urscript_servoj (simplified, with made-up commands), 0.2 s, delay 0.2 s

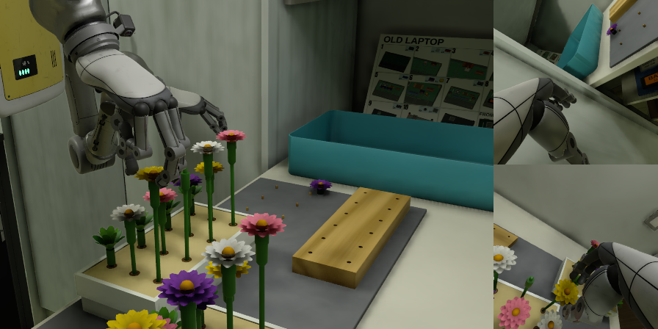R joints 67 99 -62 121 -112 71 -108, 524 -413 227, 1 0 -100, 90 -44 1, 44, tips 14 20 134, 26 81 136, 7 81 136, -11 44 71. L joints -1 7 -45 139 -51 -110 26, 396 207 70, 11 37 -92, -95 -24 -21, 104, tips 9 10 133, 25 -112 135, 6 -113 135, -11 -113 131. Torso joints 715. Base. Camera 769 -1013 459, -19 92 -34, 98 20 -1
right: servoj([1.1724, 1.7246, -1.0854, 2.1064, -1.9593, 1.2365, -1.8829])
right: rq_move(146)
right: set_thumb([0.014, 0.020, 0.134])
right: set_index([0.026, 0.081, 0.136])
right: set_middle([0.007, 0.081, 0.136])
right: set_ring([-0.011, 0.044, 0.071])
left: servoj([-0.0213, 0.1233, -0.7768, 2.4232, -0.8818, -1.9117, 0.4583])
left: rq_move(0)
left: set_thumb([0.009, 0.010, 0.133])
left: set_index([0.025, -0.112, 0.135])
left: set_middle([0.006, -0.113, 0.135])
left: set_ring([-0.011, -0.113, 0.131])
set_torso([0.715])
set_base([0.000, 0.000, 0.0000])

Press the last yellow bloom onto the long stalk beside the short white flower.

right: servoj([1.1797, 1.7057, -1.0804, 2.1117, -1.9650, 1.2585, -1.8669])
right: set_index([0.026, 0.080, 0.136])
set_base([0.000, 0.000, 0.0002])
